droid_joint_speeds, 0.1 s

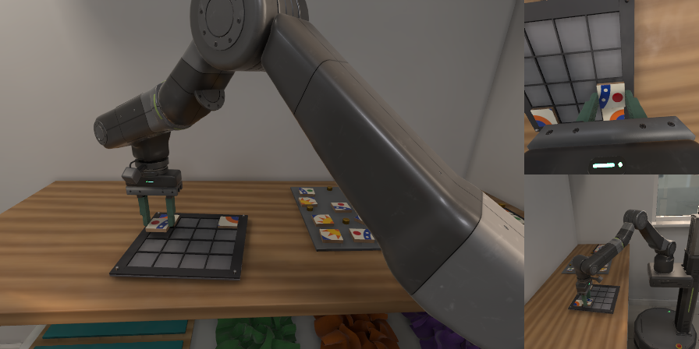R joints -50 60 49 0 71 55, 543 471 47, 0 -1 -100, 8 100 -1, 47. Torso joints 456. Base. Camera -71 276 387, 94 -7 -34, -6 -100 3

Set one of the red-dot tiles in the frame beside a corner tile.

[0.00, -0.01, 0.03, 0.01, -0.04, 0.00, 0.66, 0.000, 0.000, 0.000, 0.00]
